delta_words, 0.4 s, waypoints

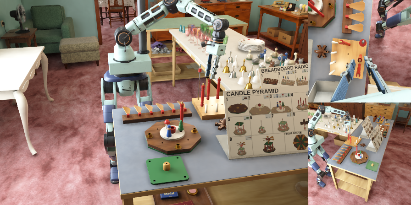R 313 603 1544, -15 99 -8, -49 0 87, 34. Base. Camera 794, -1 45 89, 100 2 0

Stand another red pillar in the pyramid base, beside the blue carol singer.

R down 37 tipaway 0 B500500500
